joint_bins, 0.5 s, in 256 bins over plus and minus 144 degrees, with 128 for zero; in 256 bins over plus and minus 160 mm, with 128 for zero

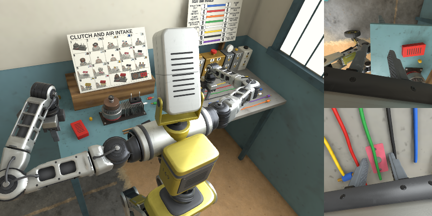R joints 80 76 -92 78 -90 78 -85, 420 -519 772, 0 0 -100, -100 6 0, 42. L joints 112 90 -83 125 -73 113 -67, 285 375 977, 0 0 -100, 97 -26 0, 42. Torso joints 304. Base. Camera -381 362 1696, 60 -42 -68, -49 -87 10

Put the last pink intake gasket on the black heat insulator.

128 128 128 128 128 129 128 1 128 128 128 128 128 128 128 98 128 128 128 128
